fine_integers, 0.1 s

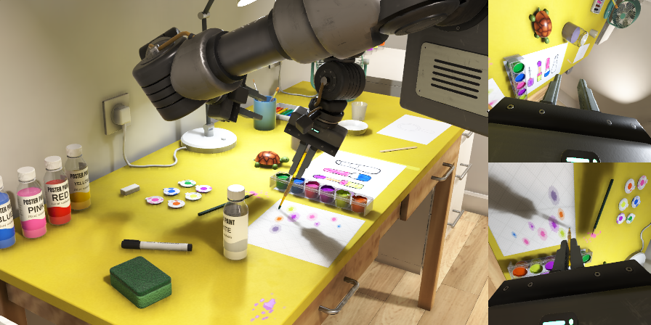R 451 79 96, 29 20 -94, 76 55 35, 5. L 624 54 179, 5 -88 -47, 26 -44 86, 33. Camera -398 806 591, 75 -53 -40, -57 -82 1
45076,7898,9618,13423,26132,4726,549,62448,5380,17892,20340,3055,-1141,3286

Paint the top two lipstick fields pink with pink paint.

45152,7935,9629,13443,26186,4660,46,62541,5395,17807,20338,3061,-1152,3286
